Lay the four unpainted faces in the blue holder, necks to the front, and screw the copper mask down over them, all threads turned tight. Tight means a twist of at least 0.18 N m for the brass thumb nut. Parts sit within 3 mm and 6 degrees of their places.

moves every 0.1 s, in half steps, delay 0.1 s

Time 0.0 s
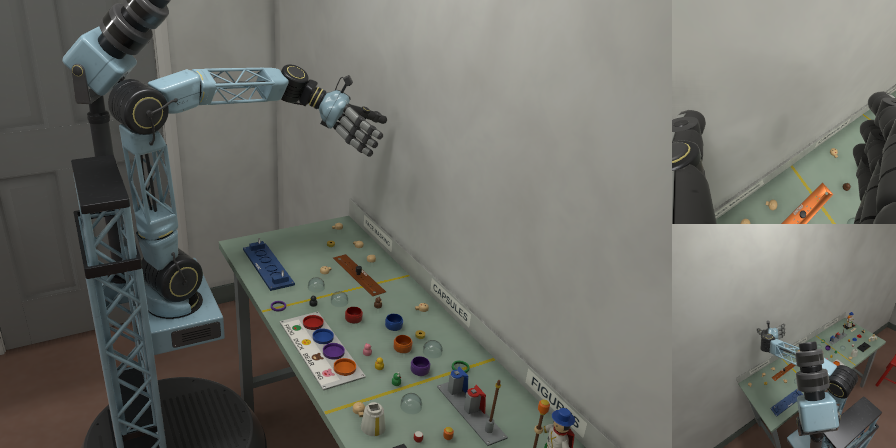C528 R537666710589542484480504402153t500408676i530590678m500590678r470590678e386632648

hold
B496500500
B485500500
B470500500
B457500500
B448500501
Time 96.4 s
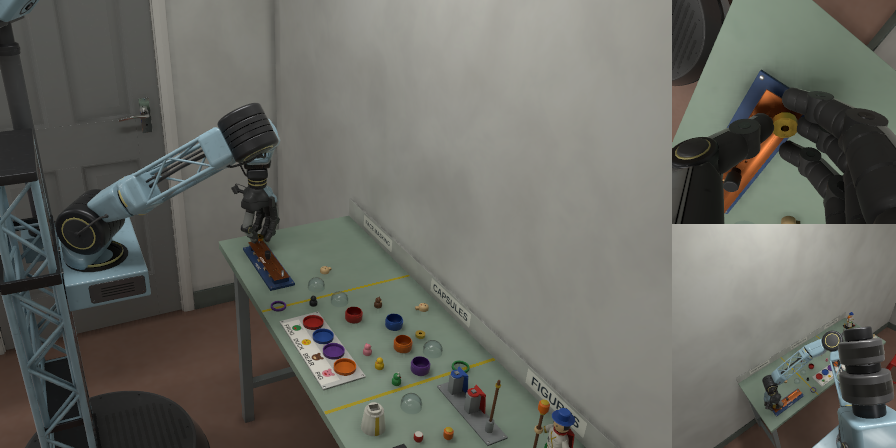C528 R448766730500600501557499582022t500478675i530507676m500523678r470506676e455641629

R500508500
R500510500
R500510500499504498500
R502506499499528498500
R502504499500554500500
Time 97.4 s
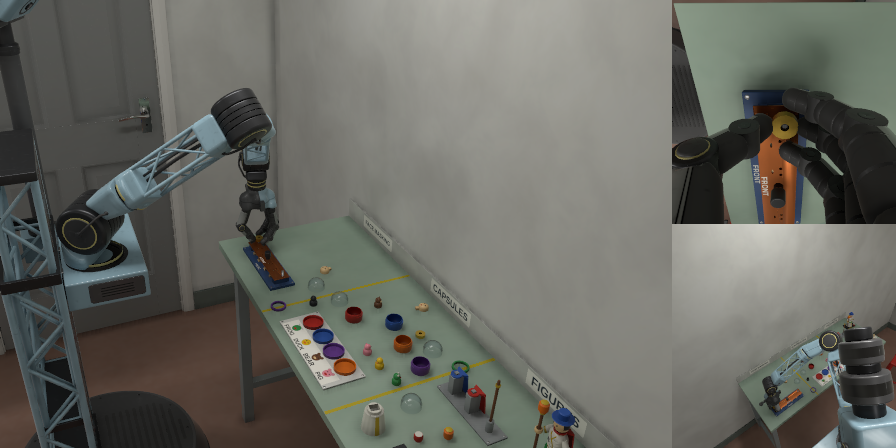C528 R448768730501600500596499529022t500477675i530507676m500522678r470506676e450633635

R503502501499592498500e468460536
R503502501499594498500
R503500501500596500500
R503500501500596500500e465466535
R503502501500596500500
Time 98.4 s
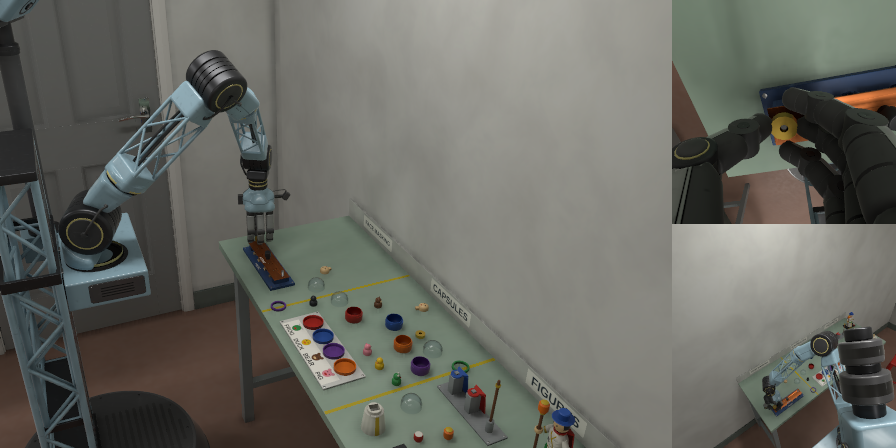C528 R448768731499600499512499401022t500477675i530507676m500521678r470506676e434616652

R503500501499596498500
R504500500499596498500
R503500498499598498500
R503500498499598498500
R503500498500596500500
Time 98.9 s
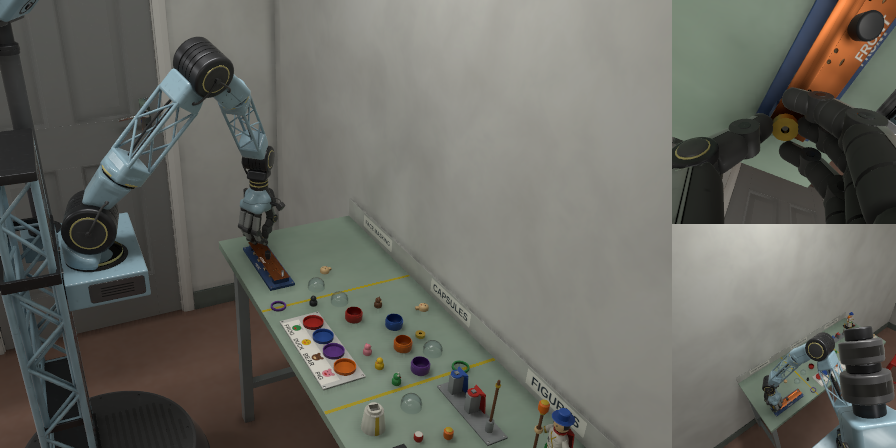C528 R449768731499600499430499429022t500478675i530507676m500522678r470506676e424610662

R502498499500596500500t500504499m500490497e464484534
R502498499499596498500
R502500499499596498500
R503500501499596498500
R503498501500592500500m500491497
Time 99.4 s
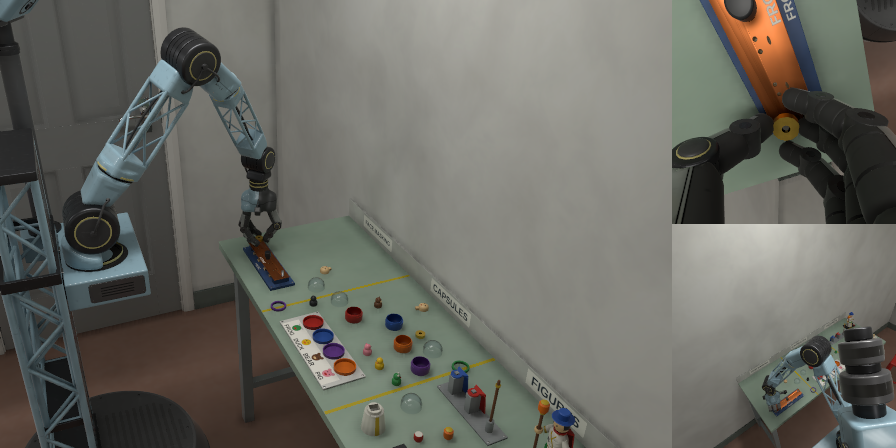C528 R448768730499600500400499509022t500478675i530507676m500523678r470506676e416606670

R503498501500588500500t500503499
R503500501499586498500m500489497
R503500501499584498500
R503498501499582498500t500502499m500492498
R503498498500576500500t500501500m500498500
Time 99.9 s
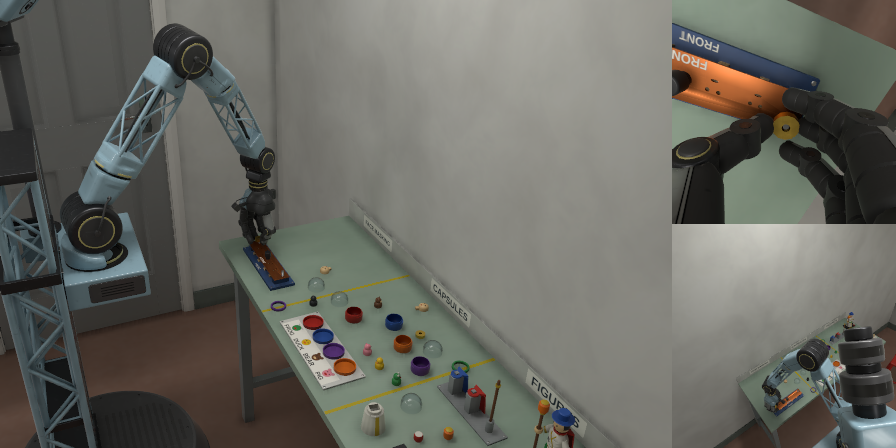C528 R448768730499600501439499579022t500478675i530507676m500523678r470506676e410605675

R502500499500566500500t500501500m500501500
R502500499500540500500t500499500i500501500m500502500r500501500
R503500501499516498500i500502500r500502500
Rt500498500m500501500
R500500500t500497500i500504500m500503500r500504500
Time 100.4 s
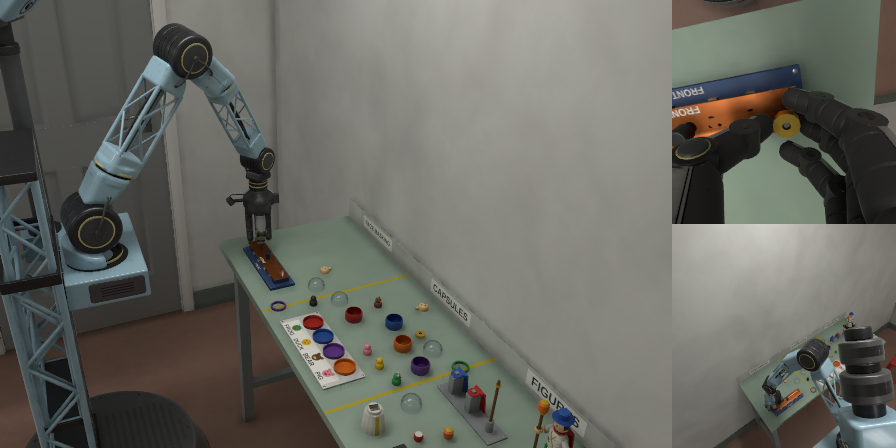C528 R449768730500600501481499598026t500477675i530508676m500526679r470507676e410604675

Rt500493500i500510501m500506499r500510501
Rt500493500i500515501m500506499r500515501
R500500500500492500500i500515501m500503499r500516501
R500500500501468502500t500498500r500511501
R500500500501442502500i500506501m500498500
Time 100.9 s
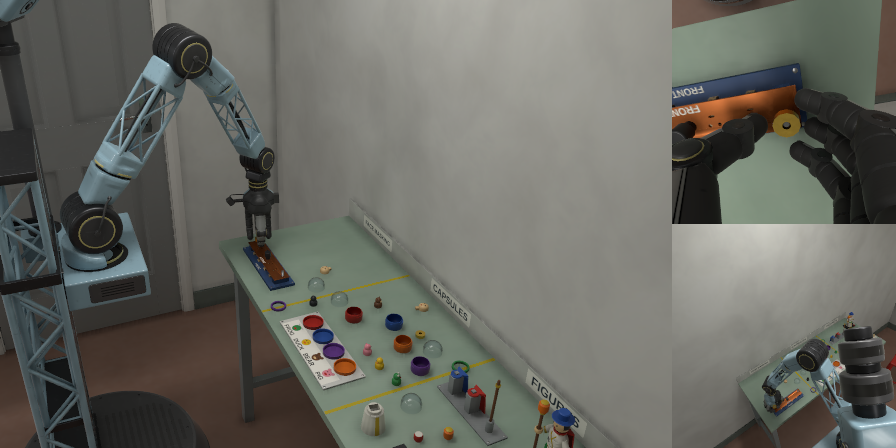C528 R449768730500600501479500598038t500471676i530521677m500531678r470520677e410604675

R502500499500422500500t500501500m500497500
R500500500500410500500m500497500
R501500502501404502500m500497500r500501500
R502500499501404502500
R500500500503404501500
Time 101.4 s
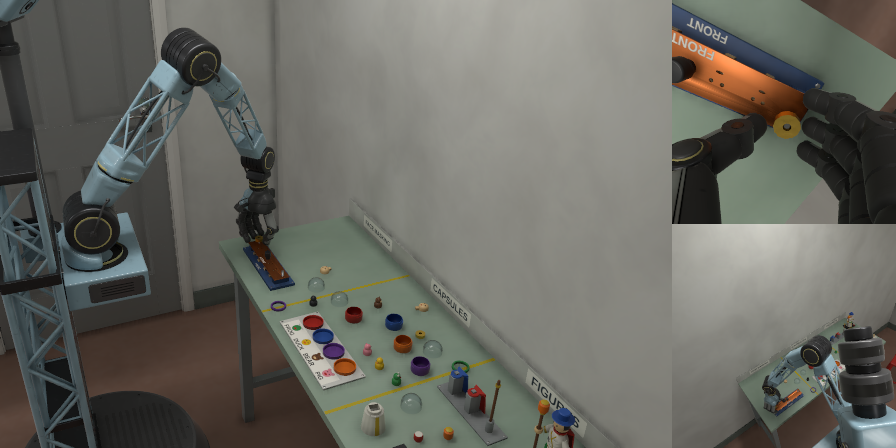C528 R449768730499600500419499559035t500471676i530527678m500528678r470526678e418607668

R498500501502404499500
R500500500500406500500
R501500502500406500500
R500502500501404502500
R498500501501404502500
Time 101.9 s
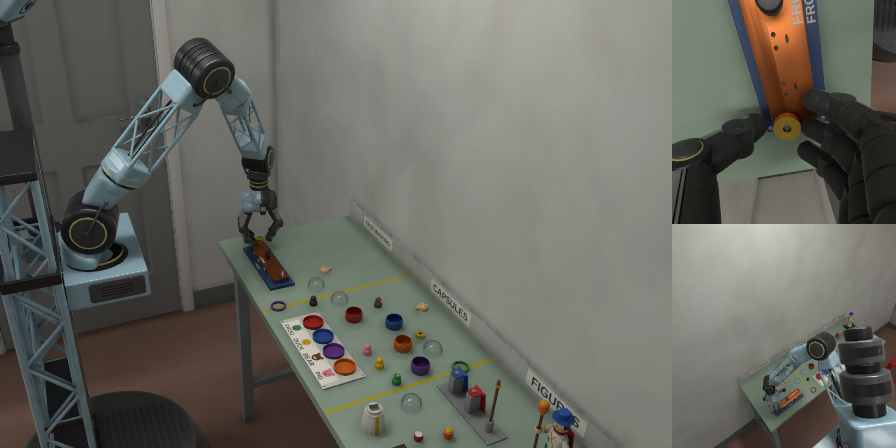C528 R449768731499600500404499474034t500471676i530527678m500527678r470527678e427611658

R498500501500404500500
R498500501500404500500
R500502500501404502500
R500502500501406502500
R498500501500406500500
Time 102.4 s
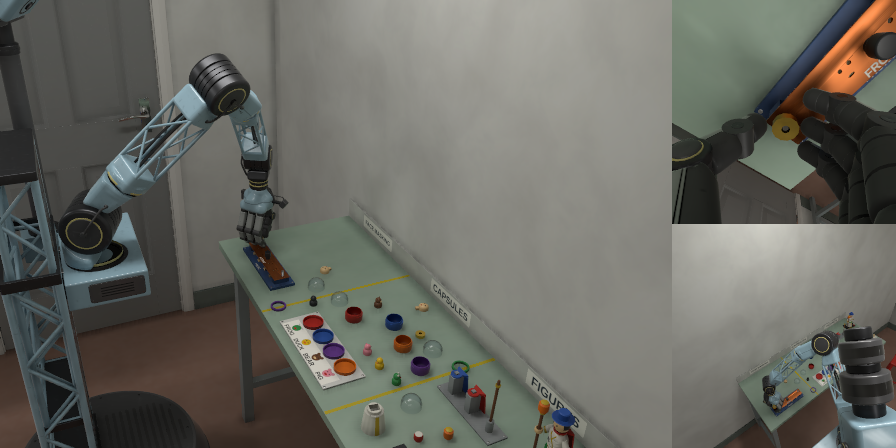C528 R449768731499600499461499408034t500471676i530527678m500527678r470527678e438619648

R497500499500404500500
R497500499501406502500
R499500498501408502500e527532472
R497500499501408502500
R497502499500410500500
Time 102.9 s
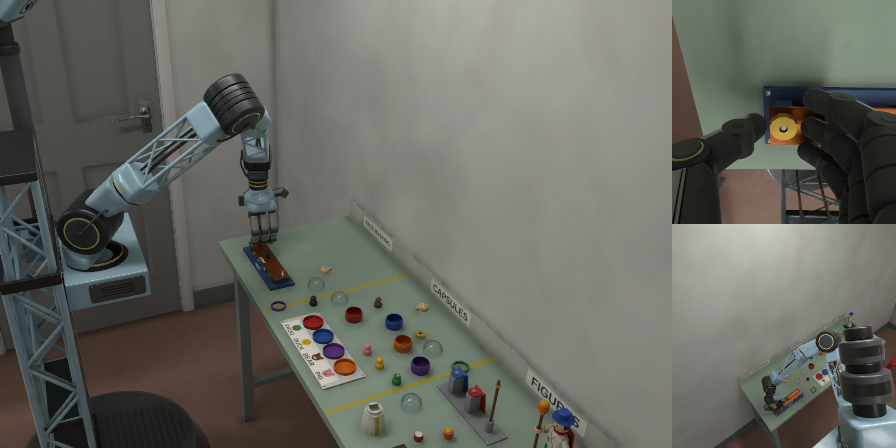C528 R448768731500600499547499412034t500471676i530527678m500527678r470527678e446628640

R500502500500412500500
R500500500501412502500
R499500498501412502500
R501500497501412502500
R500500500500412500500
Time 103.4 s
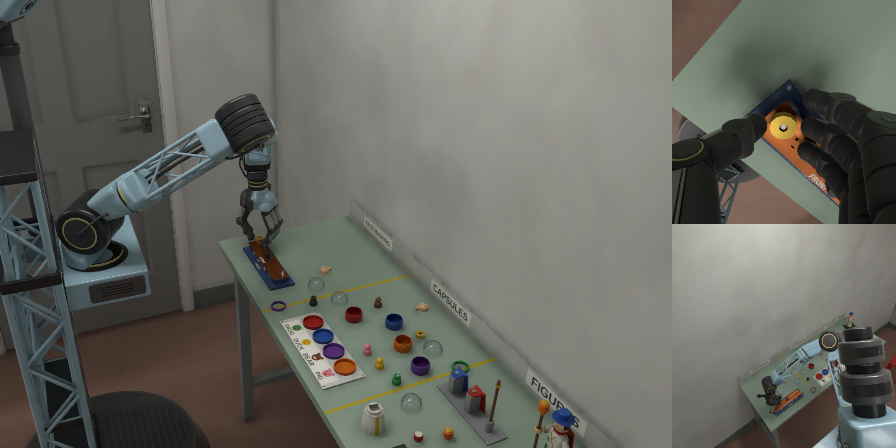C528 R448768730501600499597499476034t500471676i530527678m500527678r470527678e453638633

R500500500500414500500
R499500498501414502500
R499500498501416502500
R501502497500418500500t500501500i500498500m500499500r500499500
R502500499500424500500t500504500i500495500m500495500r500496500
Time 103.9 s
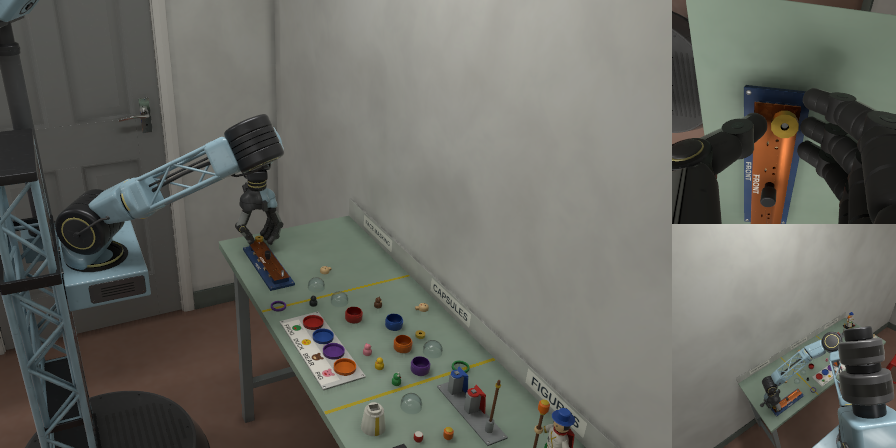C528 R448768730501600500584499554034t500471676i530527678m500527678r470527678e459648627

R502500499500434500500
R500500500500460500500t500504500i500495500m500495500r500496500
R498500501500486500500t500504500i500496500m500501500r500496500
Rt500504501m500501500
R500500500t500501499i500499499m500498499r500501500
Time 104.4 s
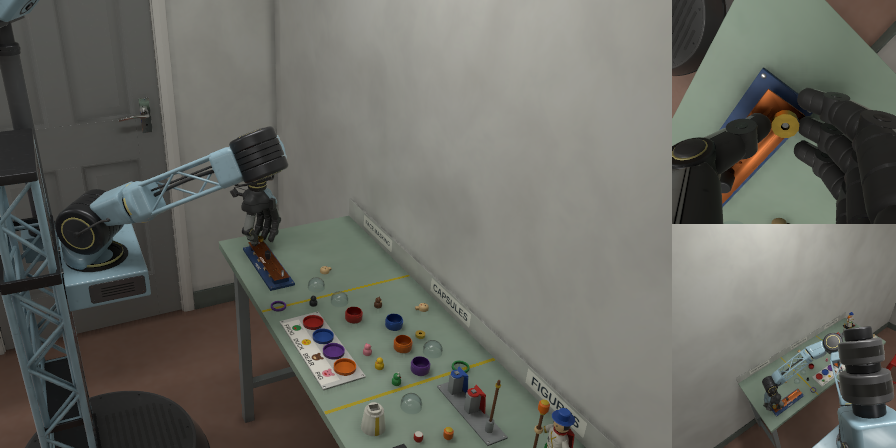C528 R448768730501600500551499586026t500475675i530521678m500524678r470522678e461653625

R500500500500506500500t500505499i500497499m500494499r500498500
R500500500500528500500t500506497i500496498r500498499
R500500500500554500500i500497499m500494499r500497499
R500500500500574500500t500506498i500497499r500497499
R498500501500582500500
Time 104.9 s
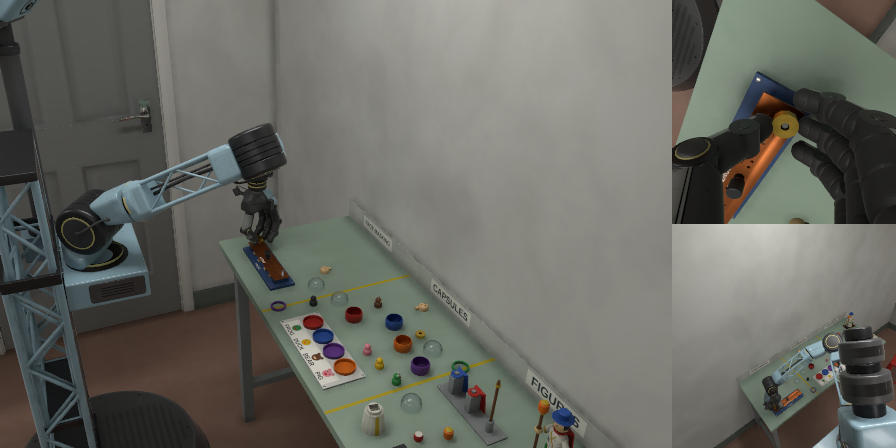C528 R448768730501600500567499574023t500478675i530517677m500523678r470519677e460651626

R498498501499584498500i500499500r500499500
R501498502500584500500
R501500502500586500500
R501500502500588500500
R501500502499588498500
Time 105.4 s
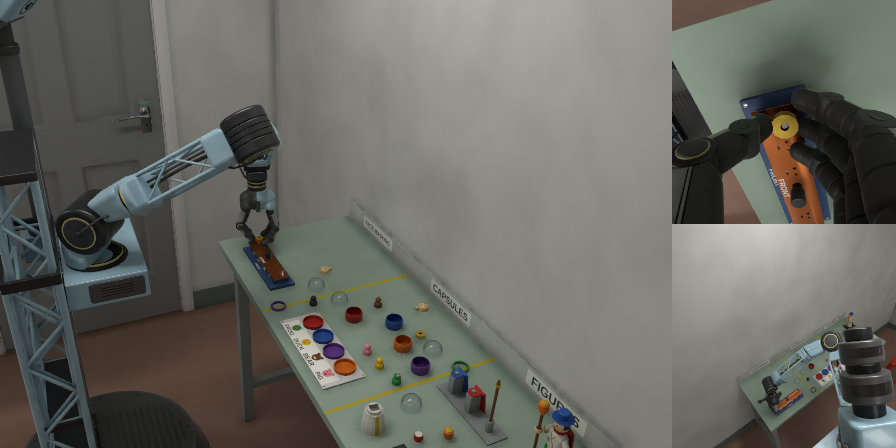C528 R448768730501600500600499505022t500477675i530516677m500523678r470518677e455641631

R501498502499588498500
R501498502500588500500m500494498
R503500501500590500500
R503498501500592500500t500506498
R503498501500594500500
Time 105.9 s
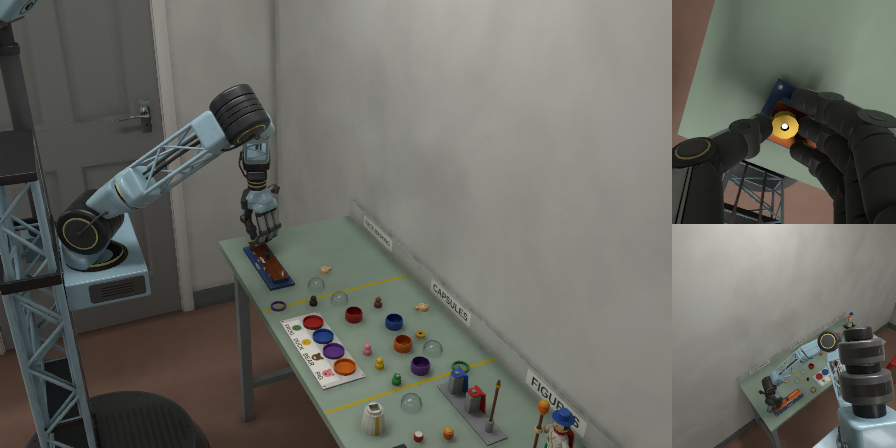C528 R448768731500600499571499430022t500477675i530516677m500523678r470518677e449631638

R503498501499594498500
R503498501499592498500
R503498501500592500500
R502498499500594500500
R502498499499596498500
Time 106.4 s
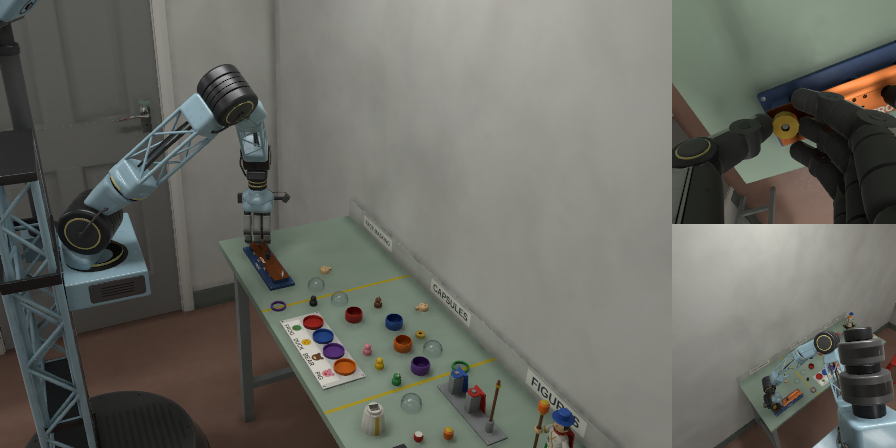C528 R448768731499600499492499400022t500478675i530516677m500523678r470518677e441622645

R502498499497598499500
R501498497500598500500
R501498497500596500500
R501498497499596498500m500493498
R501500497497598499500
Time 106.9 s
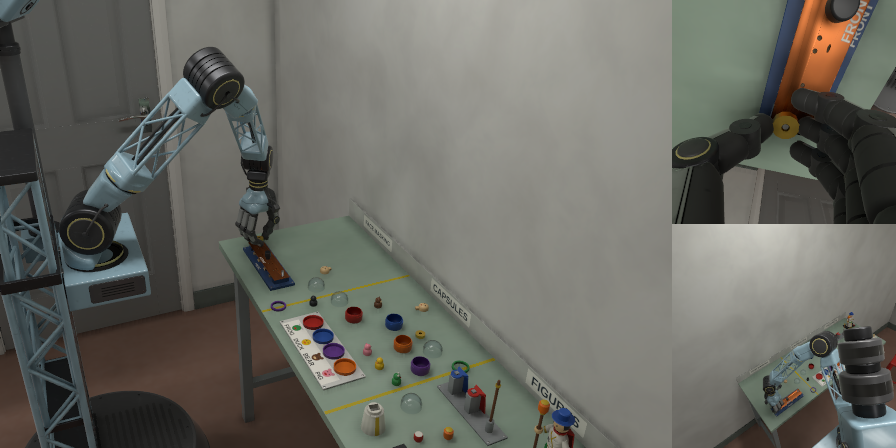C528 R448768731499600500416499445022t500478675i530516677m500523678r470518677e432614654

R499498498500598500500
R499498498500598500500
R499498498500596500500
R497498499499596498500
R497498499499596498500
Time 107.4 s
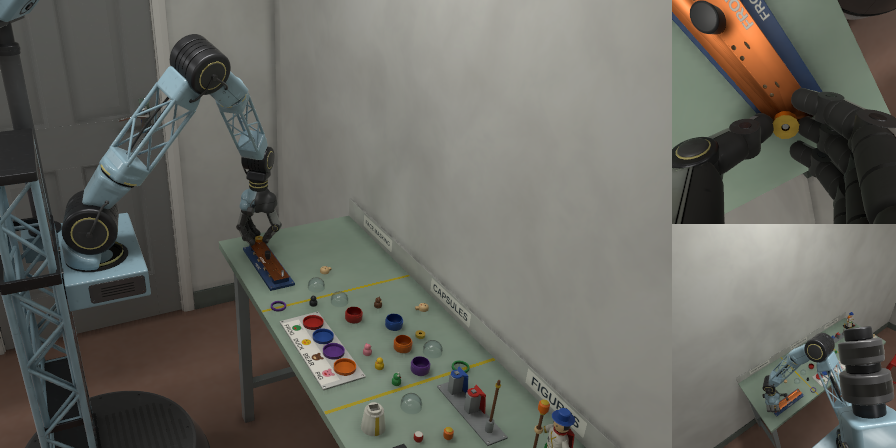C528 R448768731499600501405499533022t500478675i530516677m500523678r470518677e422609663

R497498499500598500500
R497498499500598500500
R497498499500588500500t500502499m500497499
R497498499498574501500t500499500m500501500e493498507
R497498499498548501500i500501500r500501500e507502493
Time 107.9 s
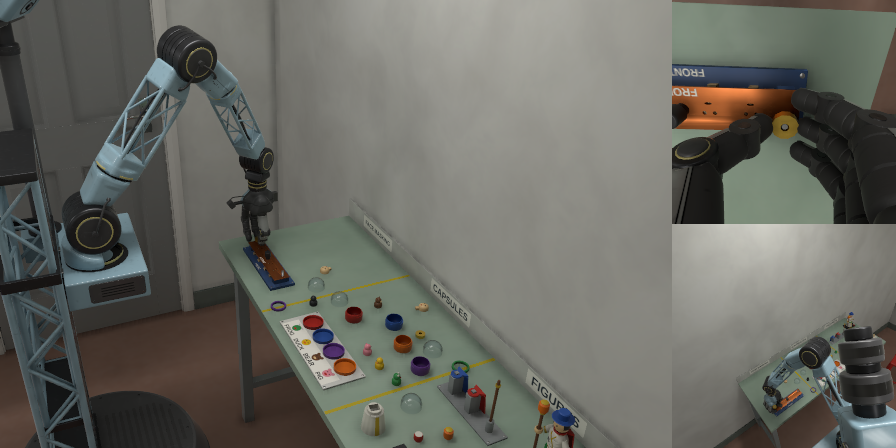C528 R448768730500600501466499594023t500477675i530516677m500523678r470518677e413605672

R498498501500520500500
Rt500499500i500502500m500501500r500502500
Rt500498500i500503500m500502500r500503500
R500500500t500496500i500505500m500504500r500505500
Rm500502500
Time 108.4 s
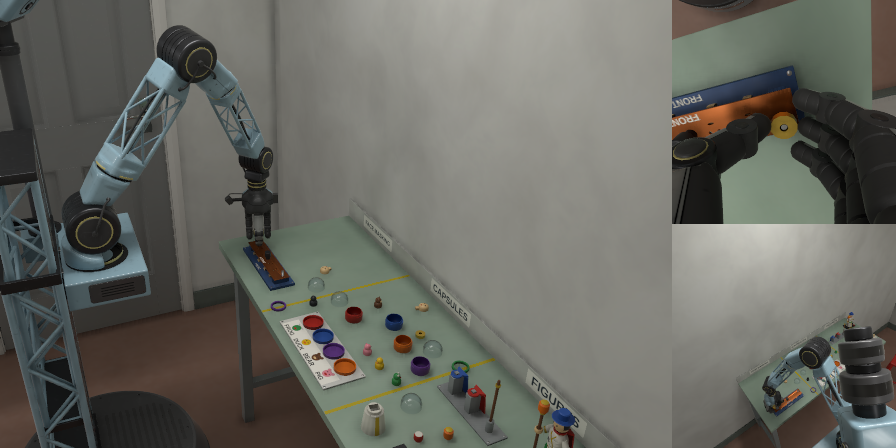C528 R448768731500600501487499599027t500475676i530517677m500525678r470520677e414605671

hold
R500500500500482500500t500499500i500505501r500503501
R502500499500456500500i500505501r500503501
R502500499500432500500i500505501
R502500499500416500500
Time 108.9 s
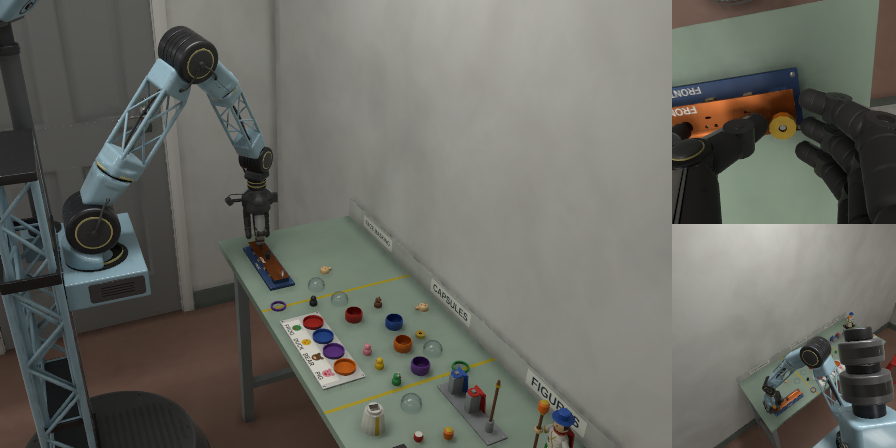C528 R448768731500600501472499596033t500471676i530524677m500527678r470525677e415606670

R502500499500408500500t500499500r500501500
R502500499500404500500
R500500500501404502500
R501500502501406502500
R503500501500406500500
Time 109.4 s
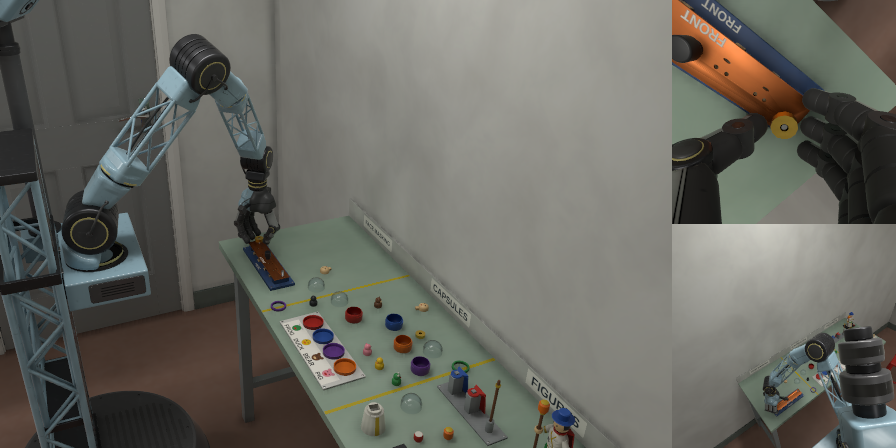C528 R448768731499600501409499542033t500471676i530526678m500527678r470526678e424610661

R500502500500406500500
R498502501501406502500
R500500500501404502500
R500500500501404502500
R500500500500406500500
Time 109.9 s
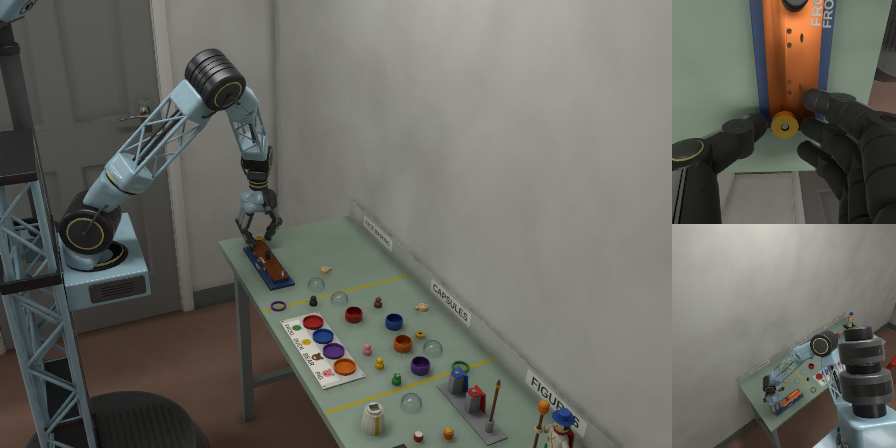C528 R448768731499600500410499456033t500471676i530526678m500527678r470526678e435617651

R500500500500406500500
R498500501501406502500
R498502501501406502500
R498502501501406502500
R497500499502406499500
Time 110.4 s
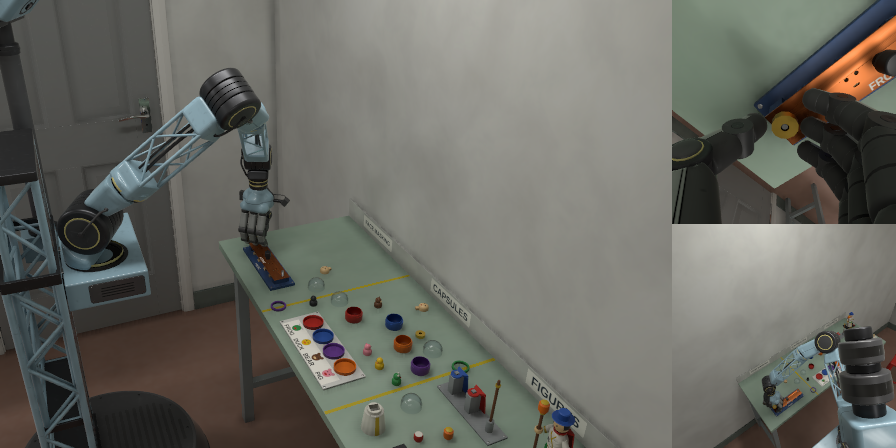C528 R448768731499600499478499403033t500471676i530526678m500527678r470526678e444626642

R499500498502408499500
R499500498501410502500
R500500500501410502500
R499500498500410500500
R499500498500412500500
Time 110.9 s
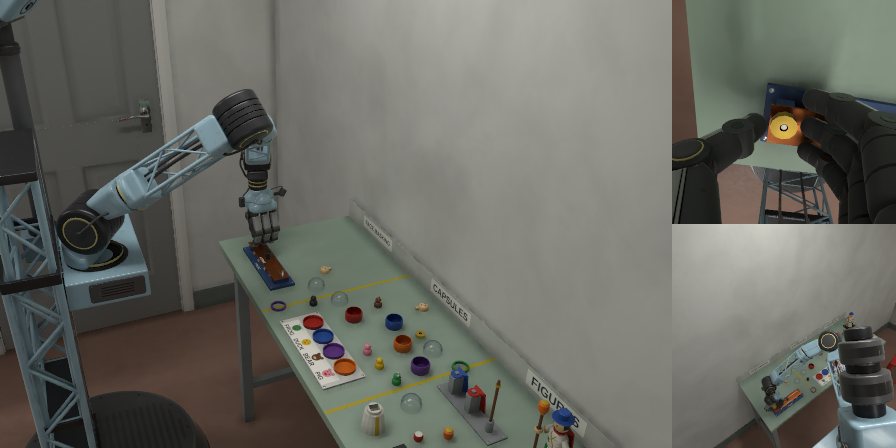C528 R448768731500600499560499420033t500471676i530526678m500527678r470526678e452636634

R500502500501414502500
R500502500501414502500
R499500498500414500500
R499500498500414500500
R501500497500414500500
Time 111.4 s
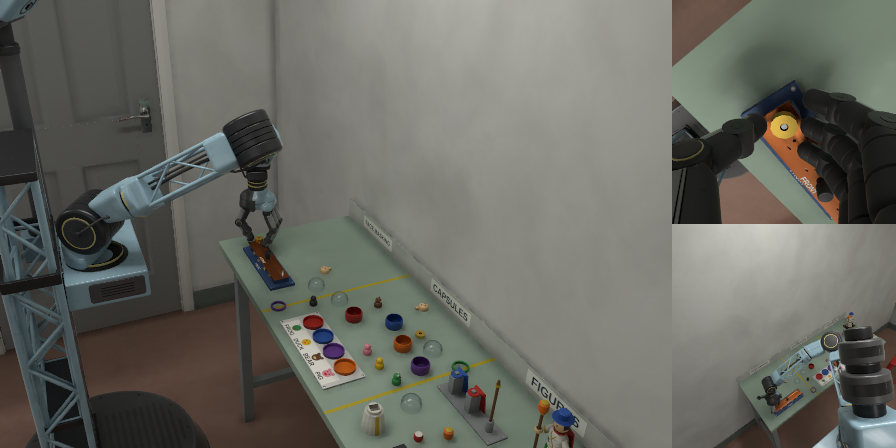C528 R448768731501600500599499489033t500471676i530526678m500527678r470527678e458645629

R502500499501414502500
R500500500500416500500
R500500500500418500500
R500500500500418500500
R502500499501420502500t500502500i500499500m500497499r500498500
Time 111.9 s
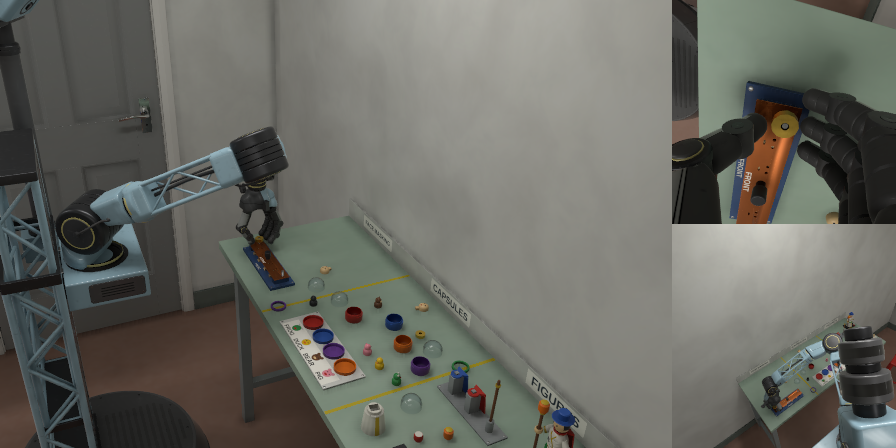C528 R448768730501600500578499563033t500471676i530526678m500527678r470527678e462654625

R502500499501426502500t500505500i500496500m500494499r500496500
R502500499500440500500m500494500
R500500500500466500500t500505500i500496500r500496500
Rt500504500i500496500m500501500r500496500
Rt500501499i500501500m500499499r500501500
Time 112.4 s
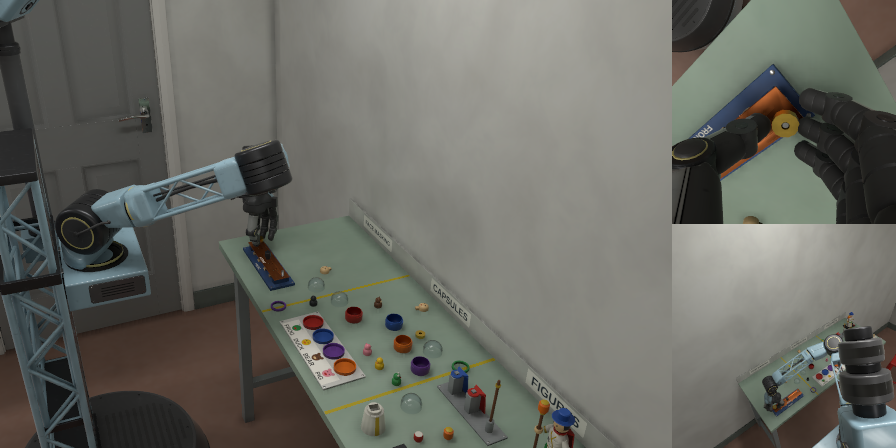C528 R449768730501600501530499595025t500475676i530523678m500523678r470523678e464660622

Rt500503499i500500499m500497499r500500499
R500500500500508500500t500505497i500499499m500495498r500499499
R500500500500534500500t500505498
R498500501499560498500t500505499i500498500m500495499r500498500
R498498501499574498500r500498500e491476512
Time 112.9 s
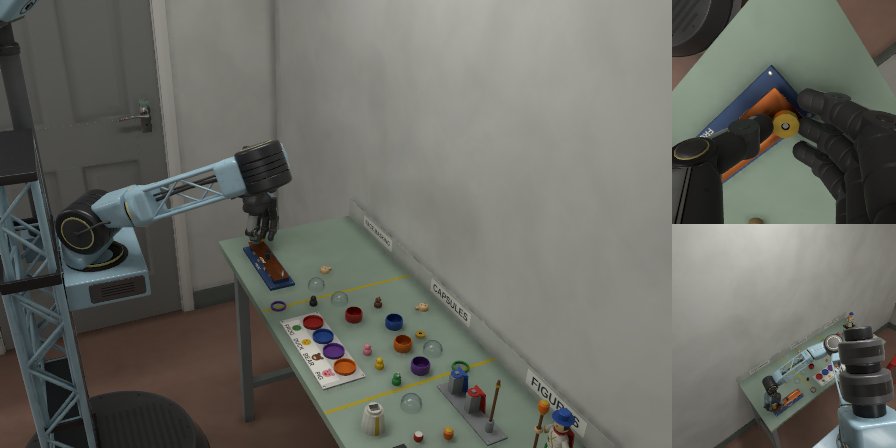C528 R449768730500600501540499592023t500478675i530521677m500523678r470521677e464659622

R498498501500580500500
R500500500500584500500t500505499i500499500m500495499
R498500501500584500500t500506498i500498500m500494499r500499500
R499500503500584500500r500499500
R501500502500586500500
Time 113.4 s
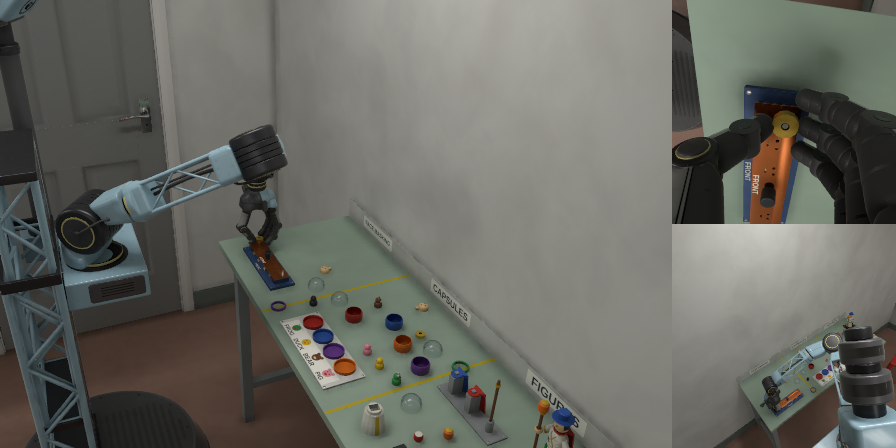C528 R448768730501600500591499541022t500478675i530519677m500523678r470519677e461651626

R499500503499586498500r500499500
R501500502499588498500
R501498502500588500500m500494498r500499500
R501498502500586500500t500506498
R501500502500588500500e481472519
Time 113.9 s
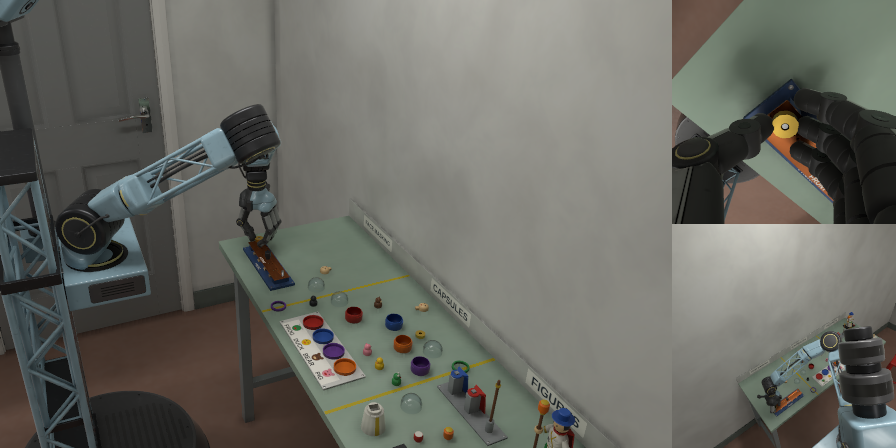C528 R448768731501600499592499462022t500478675i530518677m500523679r470518677e456641631

R501500502500590500500
R503500501500590500500
R503498501499590498500
R503498501499592498500
R503500501500592500500
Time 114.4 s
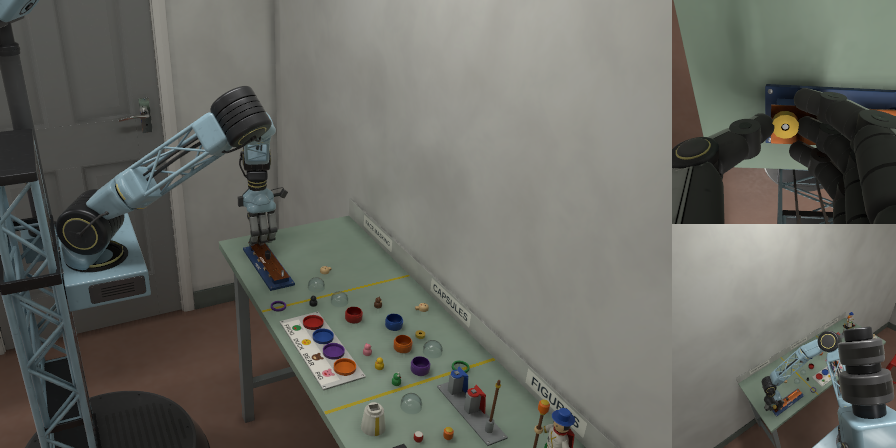C528 R448768731500600499534499406022t500478675i530518677m500523678r470518677e449632637

R502498499500592500500
R502498499498592501500
R502500499497594499500
R502498499499596498500
R501498497499596498500
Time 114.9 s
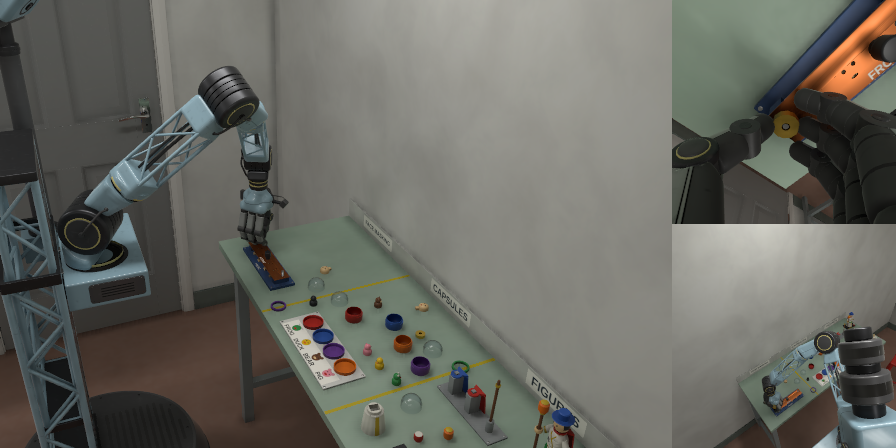C528 R448768731499600499450499413022t500478675i530518677m500523678r470518677e441623645

R501498497500596500500
R499498498500596500500m500492498
R498498497500596500500t500505499
R499498498499596498500
R499498498497596499500m500493498
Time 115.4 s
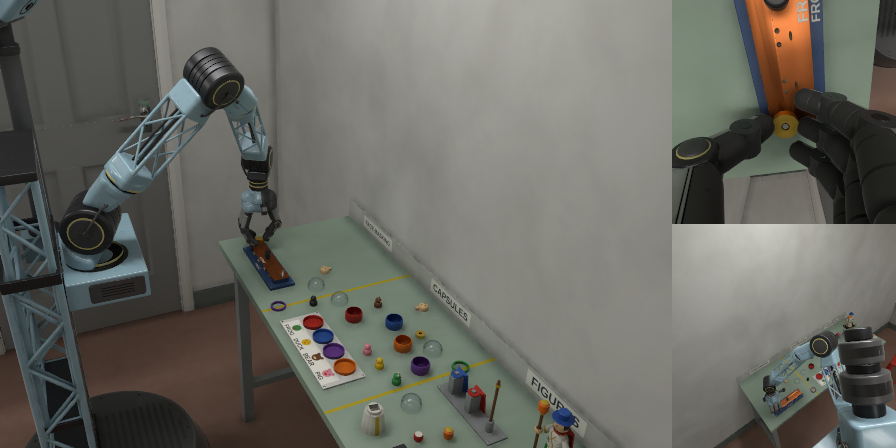C528 R448768731499600501401499486022t500478675i530518677m500523679r470518677e431614654

R497498499500594500500t500506498i500499500
R499498498500594500500t500507498r500499500
R496498498500596500500t500506498
R497498499500588500500t500503499m500497499e479488520
R497498499500574500500t500499500i500501500m500501500r500501500e500498500
